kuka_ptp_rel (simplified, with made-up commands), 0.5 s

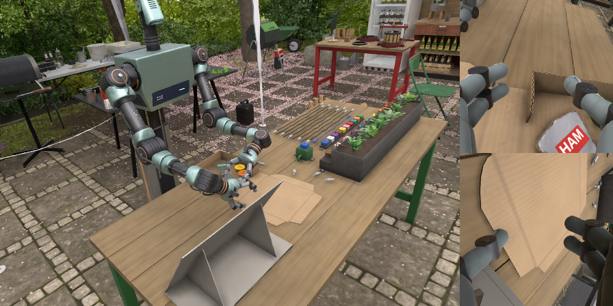R joints 32 5 60 52 -82 -80, 627 -117 82, 19 72 -67, 18 65 74, 59, tips 0 -38 146, 12 37 147, -12 37 147. L joints 17 -8 71 58 -92 9, 492 -36 88, -8 -91 -41, -98 1 17, 58, tips 0 38 145, 12 -37 147, -12 -37 147. Torso joints 748. Base. Camera 1235 -901 832, -58 66 -48, 78 62 -8

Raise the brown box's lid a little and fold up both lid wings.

R: PTP_REL {A1 0.42, A2 -0.02, A3 -3.21, A4 0.32, A5 1.71, A6 -2.24}
L: PTP_REL {A1 0.45, A2 0.68, A3 -5.91, A4 0.62, A5 2.69, A6 -4.76}
L: GRIP(44.8)
L: SET_thumb({thumb_x 0.0, thumb_y -8.2, thumb_z 0.0})
L: SET_index({index_x 0.0, index_y 8.8, index_z 0.0})
L: SET_middle({middle_x 0.0, middle_y 8.1, middle_z 0.0})
